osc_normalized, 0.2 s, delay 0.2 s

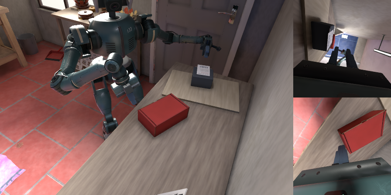R 531 -118 152, 18 28 -94, 2 96 29, 0. L 331 500 143, 72 -69 1, -1 0 100, 24. Base. Camera 1118 -386 742, -65 37 -66, 48 87 2

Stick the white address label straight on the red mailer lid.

[0.000, 0.000, 0.000, 0.000, 0.000, 0.000, 1.00, 0.069, -0.077, -0.110, -0.001, 0.000, 0.007, 0.56, 0.000, 0.000, 0.000]
